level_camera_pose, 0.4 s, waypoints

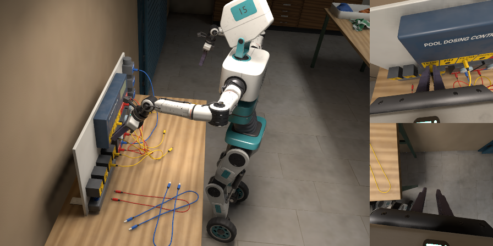R 179 1083 2198, -24 97 6, 26 0 97, 32. L -270 1012 1242, -64 77 4, 7 0 100, 11. Base. Camera 1274, 3 59 80, 100 -6 0
R545771799476597506526500597032 L433753560436577504507500600011 B500500500

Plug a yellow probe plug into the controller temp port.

L433752561435576505508500600032
